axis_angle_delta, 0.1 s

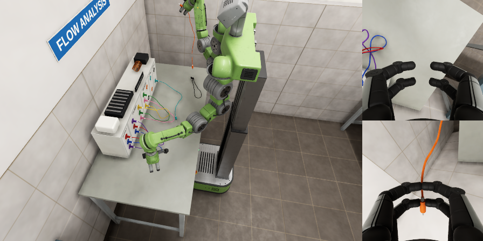R 401 -640 585, 48 -63 -61, 37 78 -51, 0, tips 18 -6 131, 18 5 131, -18 11 129, -18 -11 129. L 374 496 194, 0 0 -100, -40 92 0, 26, tips 18 21 131, 18 -21 130, -18 -21 131, -18 21 131. Base. Camera 125 1012 1284, 11 -62 -78, -98 -18 0

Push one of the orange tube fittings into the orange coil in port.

right position: 0.0 0.0 0.0; thumb: 0.0 2.8 -2.6; index: 0.0 -3.8 -4.3; middle: 0.0 -3.7 -3.5; ring: 0.0 3.6 -3.5
left gripper: 2.6; thumb: 0.0 0.0 0.0; index: 0.0 0.0 0.0; middle: 0.0 0.0 0.0; ring: 0.0 0.0 0.0
base: 0.0 0.0 0.0
